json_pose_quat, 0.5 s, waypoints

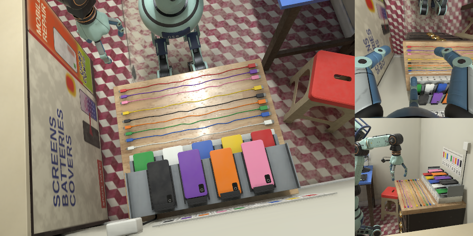R 349 -240 263, 0 4 -100, 48 87 3, 100, tips 0 -62 147, 49 28 147, -49 28 147. Base. Camera 867 -41 1054, -28 -2 -96, 17 98 -7
{"arm": {"position": [0.349, -0.240, 0.263], "rotation": [0.006, -0.249, -0.968, -0.019], "gripper": 0.100, "thumb": [0.000, -0.062, 0.147], "index": [0.049, 0.028, 0.147], "middle": [-0.049, 0.028, 0.147]}, "base": [0.000, 0.000, 0.000]}

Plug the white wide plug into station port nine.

{"arm": {"position": [0.385, -0.237, 0.238], "rotation": [0.007, -0.422, -0.906, -0.034], "gripper": 0.062, "thumb": [0.000, -0.047, 0.147], "index": [0.029, 0.016, 0.134], "middle": [-0.029, 0.016, 0.134]}}
